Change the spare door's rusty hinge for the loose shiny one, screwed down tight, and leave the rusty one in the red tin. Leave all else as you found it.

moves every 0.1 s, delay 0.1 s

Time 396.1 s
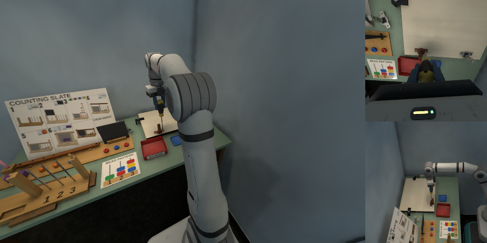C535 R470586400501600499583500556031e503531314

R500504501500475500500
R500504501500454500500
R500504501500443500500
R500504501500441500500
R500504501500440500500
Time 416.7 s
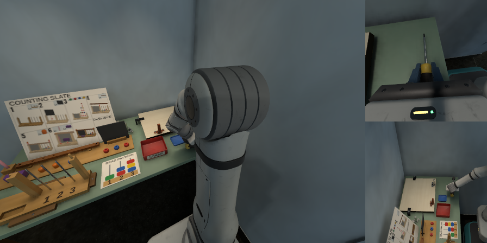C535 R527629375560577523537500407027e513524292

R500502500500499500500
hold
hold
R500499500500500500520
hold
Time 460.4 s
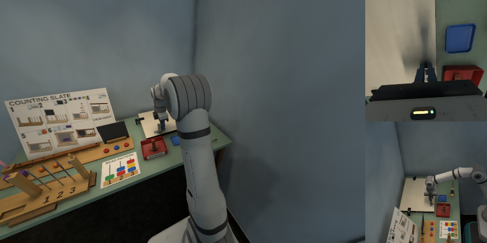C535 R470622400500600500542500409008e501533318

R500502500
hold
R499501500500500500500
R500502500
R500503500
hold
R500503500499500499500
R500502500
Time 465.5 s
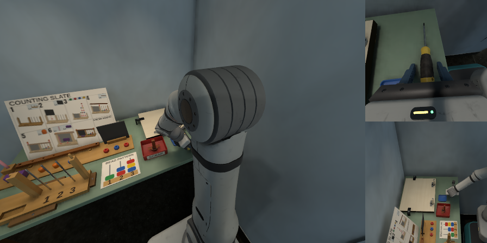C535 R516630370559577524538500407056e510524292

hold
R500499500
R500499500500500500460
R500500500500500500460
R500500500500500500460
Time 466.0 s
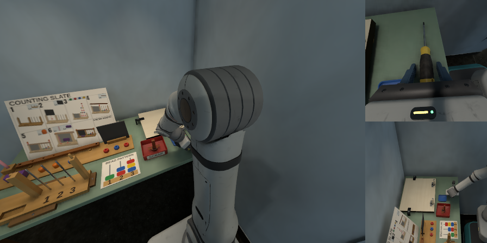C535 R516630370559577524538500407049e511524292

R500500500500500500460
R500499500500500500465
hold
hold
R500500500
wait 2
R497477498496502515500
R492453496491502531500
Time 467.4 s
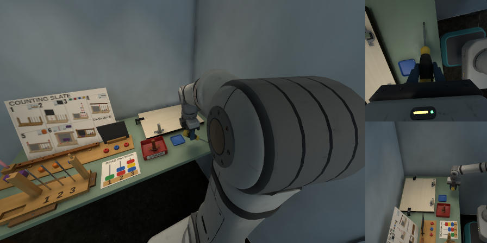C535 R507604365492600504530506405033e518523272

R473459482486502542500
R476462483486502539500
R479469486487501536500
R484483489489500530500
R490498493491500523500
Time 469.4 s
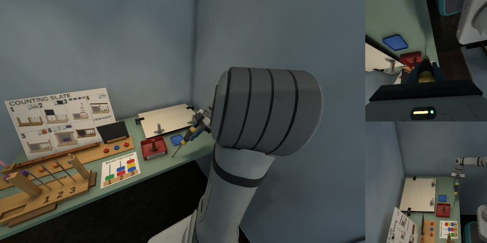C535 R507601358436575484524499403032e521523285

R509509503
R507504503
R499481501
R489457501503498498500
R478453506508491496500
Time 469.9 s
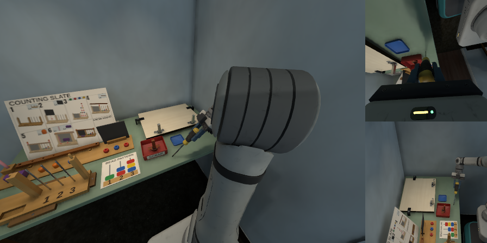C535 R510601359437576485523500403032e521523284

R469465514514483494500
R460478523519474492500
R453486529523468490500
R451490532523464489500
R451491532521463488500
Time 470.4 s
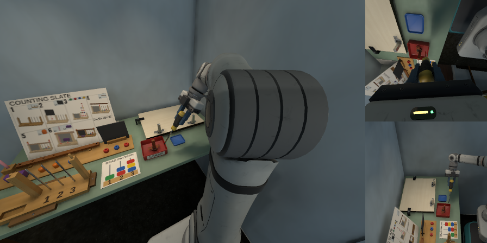C535 R490583369457589488563521425032e517523285

R451490533518461487500
R451490533516460487500
R451490533513459486500
R453492532510460486500
R459501527507467488500
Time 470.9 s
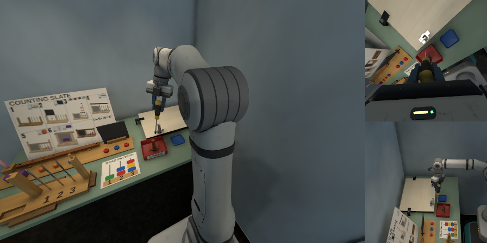C535 R467578385485599494598514485032e508526301

R470510520504475491500
R484509510502486495500
R495505504501495498500
hold
hold
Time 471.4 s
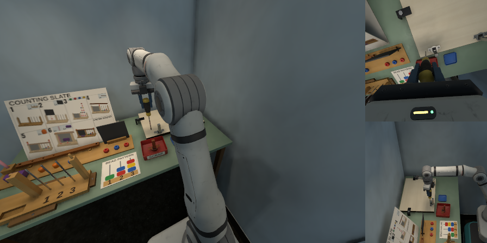C535 R454581394501600499597499524032e497532314

hold
R502500500
R504500501
R506501501
R506501501
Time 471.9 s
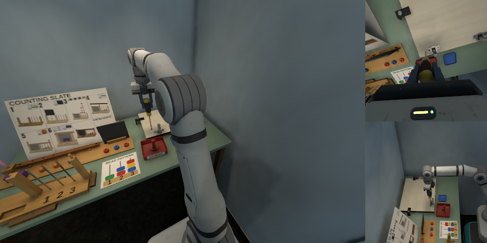C535 R455581395501600499597499523032e498532313

R505501501
R505501501
R505501501
R505501501501500501500
R504502501
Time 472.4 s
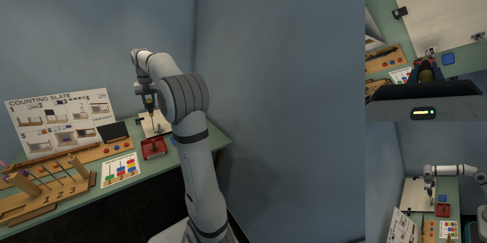C535 R458582395501600499597499523032e499532313

R504503500
R502504500
R501504500
R500505500
R500505500
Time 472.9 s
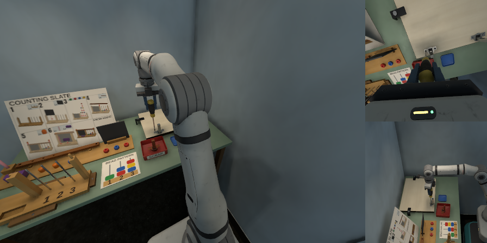C535 R459584395500600500597500523032e500531312

R500505500
R500505500
R500500500500500500500
hold
hold
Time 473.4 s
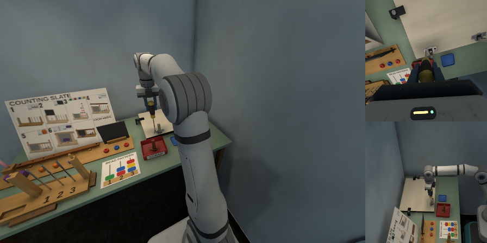C535 R459585395501600499597500523032e500531312

R500500500
hold
hold
hold
R500502500
R500504500500504500500
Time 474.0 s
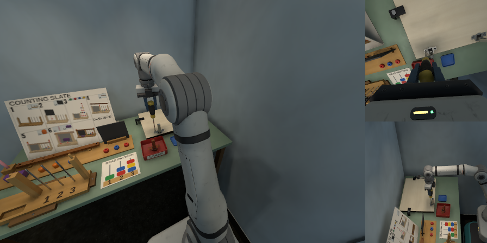C535 R459585395501600499597500523032e500531312

R500505499500524500500
R500505499500546500500
R500505499500557500500
R499505500499559500500
R499504500500559500500
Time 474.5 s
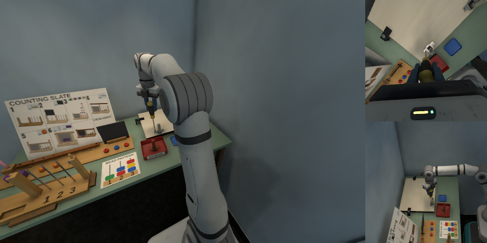C535 R459585395500600500587500450032e500531312

R499504500500559499500
R499504500500559500500
R499504500500560500500
R498504500500560500500
R498504500500559499500
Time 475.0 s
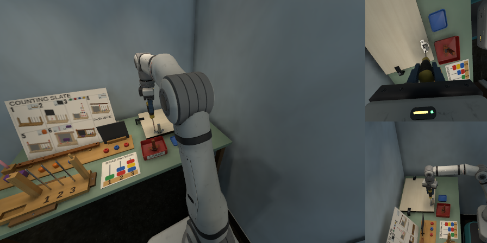C535 R459585395499600500508500400032e500531311

R498504501500559500500
R499504501500559500500
R499504501500560500500
R499504501500560500500
R499504501500559500500
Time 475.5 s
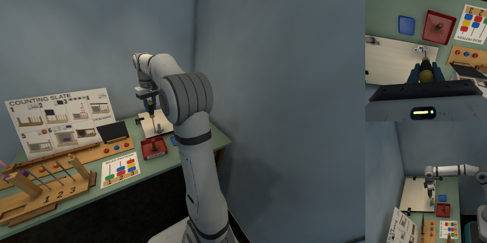C535 R458585395500600501411500454032e500531311

R499504502500559500500
R499504502500559500500
R500504502500559500500
R500504501500560500500
R500504501500560500500
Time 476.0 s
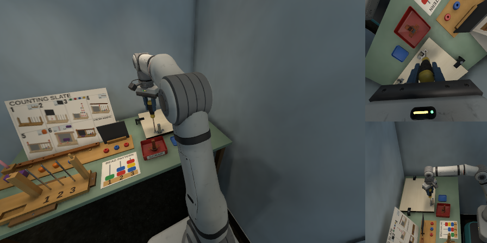C535 R458585395500600501411500546032e500531312

R500504501500559499500
R500504501500555499500
R500504501500536500500
hold
hold
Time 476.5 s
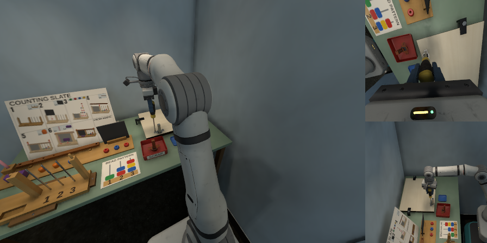C535 R458585395501600501476499597032e499531312

hold
R500499501
R500495501500497500500
R500494500500477500500
R499496499500455501500
R499498499500443500500
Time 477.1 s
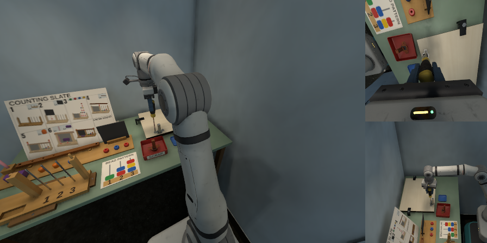C535 R458584395501600501464500593032e499531312

R500499499500441500500
R500499499500442500500
R500500499500442500500
R500500499500441500500
R500499498499441501500
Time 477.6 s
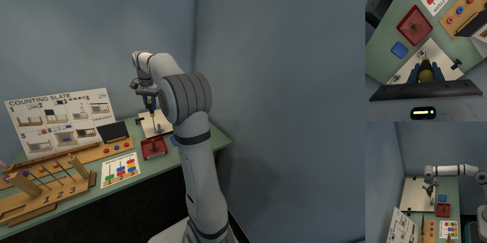C535 R458584395500600501401500516032e500531311

R501499499499442501500
R501500499500442500500
R501500499501441500500
R501499500500441500500
R502499500500441501500
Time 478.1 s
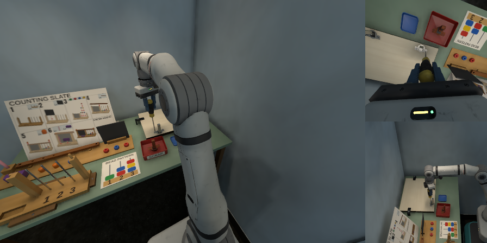C535 R458584394499600500448500415032e500531311

R501500500500441501500
R501499500500441500500
R501500501500441500500
R501500501500441500500
R501500500500442501500
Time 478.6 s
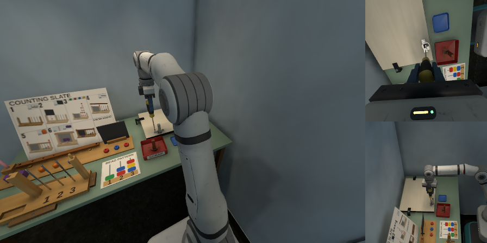C535 R459584395500600499550499414032e500531312

R500499500500442501500
R500500501500441501500
R500500501500441501500
R500502501500445500500
R500505501500465500500
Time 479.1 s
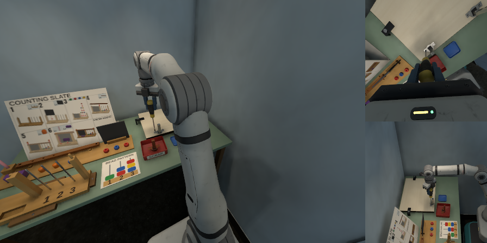C535 R459584395500600499600500502032e500531312

R500508500
R500506500500498501500
hold
hold
R500504500500524500500
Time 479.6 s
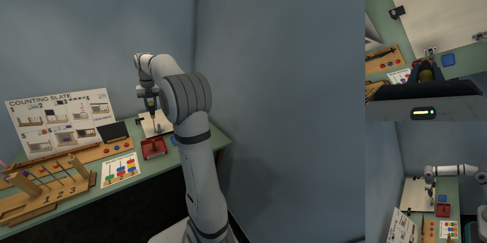C535 R459585395500600499597500523032e500531312

R500504500500548500500
R499504500500559500500
R499504500500559499500
R499504500500560499500
R499504500500560500500
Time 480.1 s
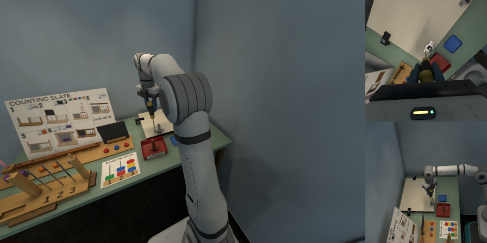C535 R459585395500600499581500442031e500531312

R499504500500560500500
R499504500500560500500
R499504500500560500500
R498504500500560500500
R498504501500560500500
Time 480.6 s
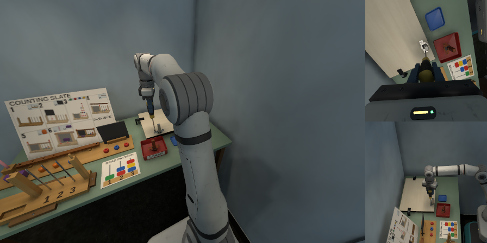C535 R459585395499600500498500400032e500531311

R498504501500560500500
R499504501500560500500
R499504501500560500500
R499504502500560500500
R499504502500560500500
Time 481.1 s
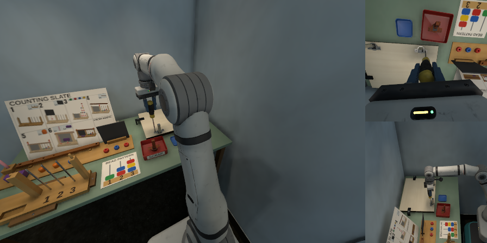C535 R458585395500600501407500464031e500531311

R499504502500560500500
R500504501501560500500
R500504501500560499500
R500504502500560499500
R500504502500560499500
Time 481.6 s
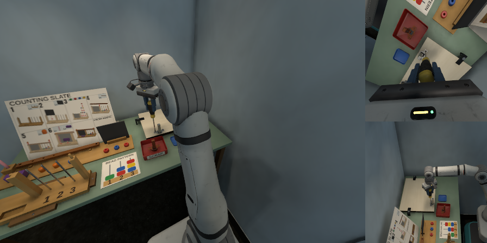C535 R458585395500600501423500564031e499531312

R501503501500556500500
R501499501500536500500
R500495501500510500500
R499494500501479500500
R499496499501456500500
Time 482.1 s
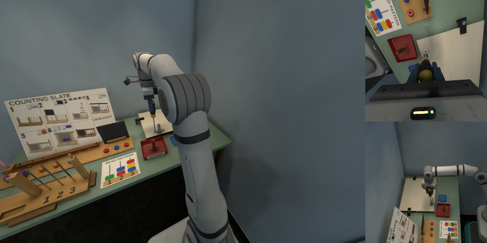C535 R459585396500600500474500597031e500531312

R500498499500444500500
R500499499500441500500
R500499499500441500500
R500500498500442500500
R500500499499442500500
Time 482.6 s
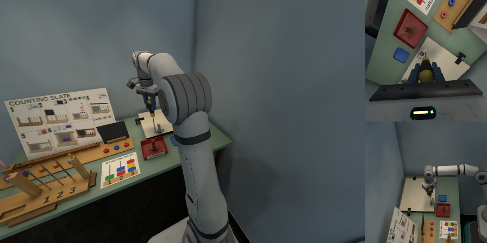C535 R458584395500600501403500526032e500531311

R500499499499441501500
R500499499500441501500
R501500499500441500500
R501500499500441500500
R501500500500441500500
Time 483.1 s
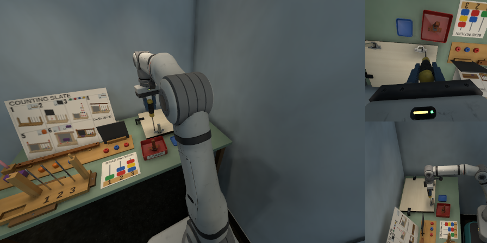C535 R458584395500600500431500427032e500531311

R502499500500442501500
R501499500500442501500
R501500500500441500500
R501500500500441500500
R501499500500441501500
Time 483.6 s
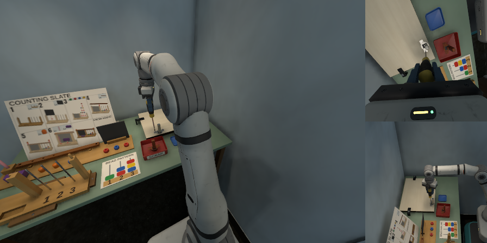C535 R459584395500600499531499405032e500531312

R501499501500441501500
R500500501501441501500
R500500501500441501500
R500500501500442500500
R500502501500446500500
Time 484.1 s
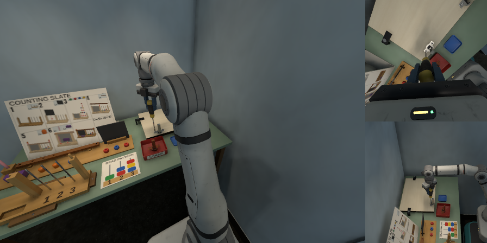C535 R459584395500600499596500471032e500531312

R500505500500465501500
R500508500500486501500
hold
R500504500
hold
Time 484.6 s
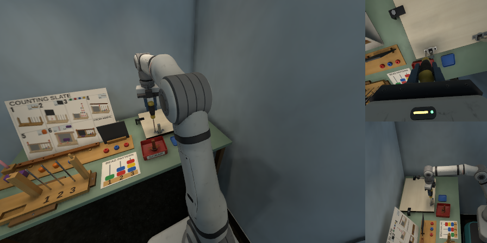C535 R459586395500600499597500523031e500531312

hold
R499504500500524499500
R499504500500548499500
R499504499500559500500
R500504499500560500500
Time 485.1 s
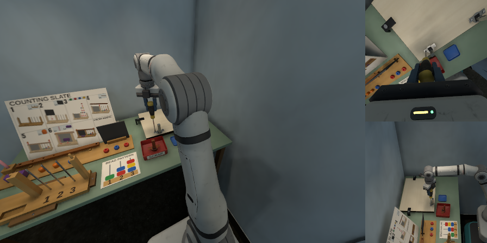C535 R459586395500600500595500470031e500531312

R499504500500560500500
R499504500499560500500
R499504500500560500500
R499504500500560500500
R498504500500560500500
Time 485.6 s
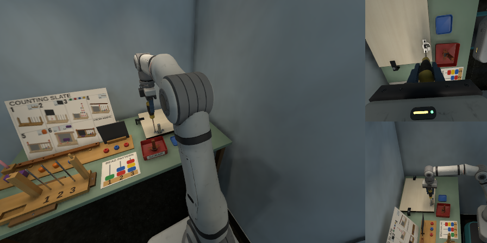C535 R459586395499600500530500404031e500531311

R498504501500560500500
R498504501500559500500
R499504501500560500500
R499504501500560500500
R499504501500560500500
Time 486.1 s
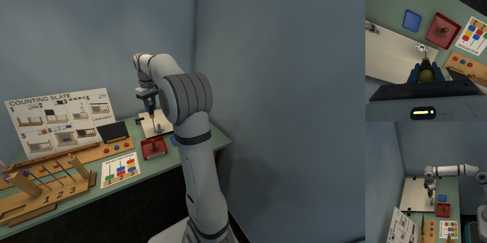C535 R458586395500600500423500436031e500531311

R499504501500560500500
R499504501500560500500
R499504502500560500500
R500504502500560500500
R500504502500560500500
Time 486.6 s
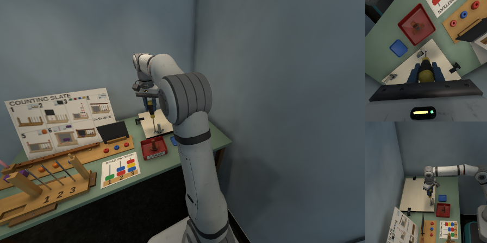C535 R458586395500600500404500527031e500531312

R500504501500560500500
R500504501500560499500
R500503501500556499500
R500499501500536500500
R500495501500511500500
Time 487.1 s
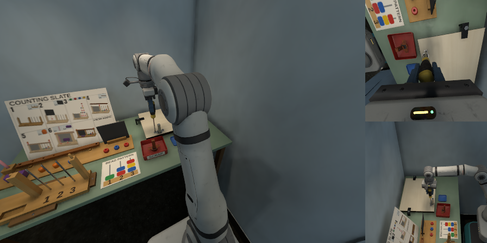C535 R458586395501600500472500596031e499531312

R500494500501480500500
R499496499501455500500
R500498499500443500500
R500499499499441500500
R500500499499442501500
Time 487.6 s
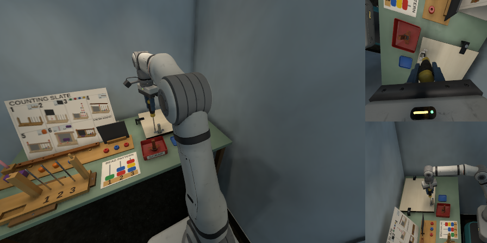C535 R458584395501600501423500563031e500531312

R500500499500442501500
R500500499500441500500
R500499499500441500500
R500499499500441500500
R501499499500441501500
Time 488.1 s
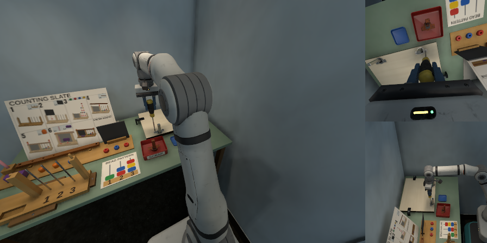C535 R458584395500600500407500463031e500531311

R501500499500441501500
R501500500500442500500
R501499500500442500500
R501499500500441500500
R501500500500441501500
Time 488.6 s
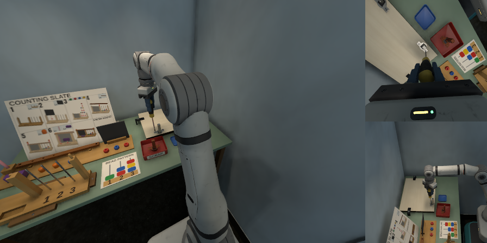C535 R459584395499600500488500401031e500531311

R501500500500441501500
R501500500500441501500
R501499501500441500500
R500499501501441500500
R500500501500441501500
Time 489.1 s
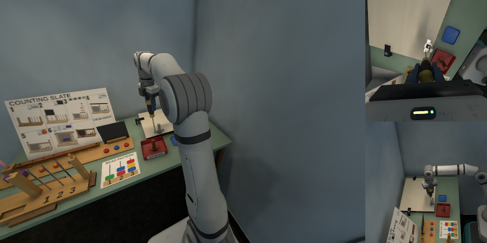C535 R459584395500600499582499442031e500531312

R500501500500442501500
R500502501500446501500
R500505500500465500500
R500508500500486500500
R500506500
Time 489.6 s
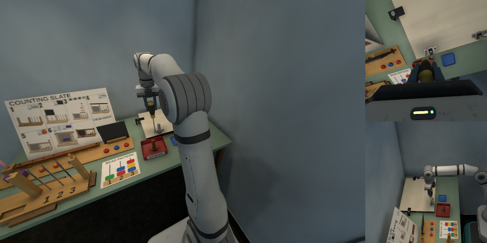C535 R459586395500600499597500522032e500531312

hold
hold
R500504500500524500500
R500504500500548500500
R499504500500559500500
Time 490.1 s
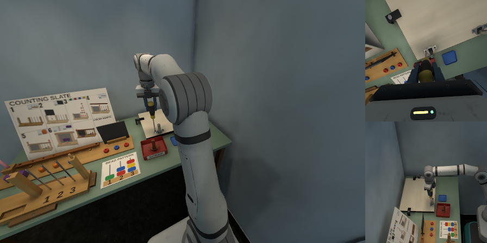C535 R459586395500600500600500501031e500531312

R499504500499560500500
R499504500500560500500
R499504499500560500500
R498504500500560500500
R498504500500560500500
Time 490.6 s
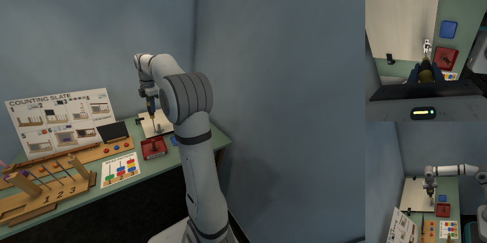C535 R459586395500600500549500413031e500531311

R498504501500560500500
R499504501500560500500
R499504501500560500500
R499504501500560500500
R499504501500560500500
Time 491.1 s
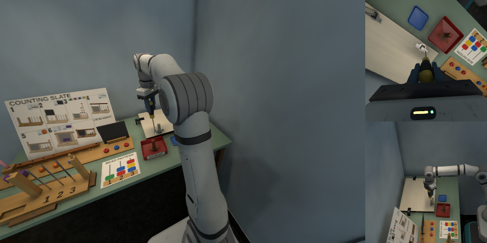C535 R458586395500600500447500415031e500531311

R499504501500560500500
R499504501500560500500
R499504501500560500500
R499504502500560500500
R499504502500560499500
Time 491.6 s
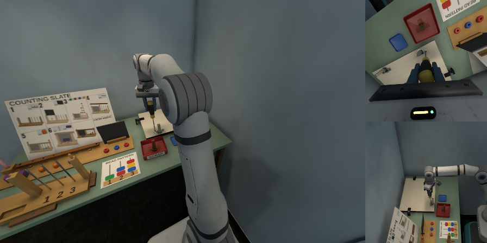C535 R458586395500600501400500506031e500531311

R500504502500560499500
R500504501501560500500
R501504501501560500500
R500503501500556499500
R500499501500536500500
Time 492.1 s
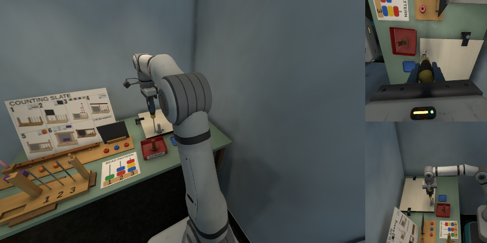C535 R458586395501600500465500594031e499531312

R500495501500511500500
R500494500500480500500
R499496500500455500500
R499499499500443501500
R500499499500441501500
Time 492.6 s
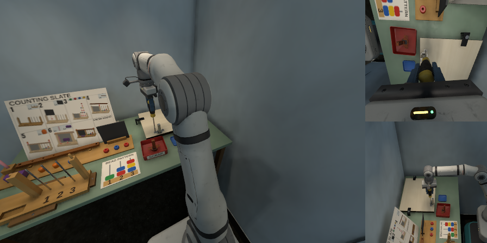C535 R458584395501600501438500578031e499531312

R501499499500442500500
R500499499500442500500
R500500499500441500500
R500500499500441500500
R500499499500441501500
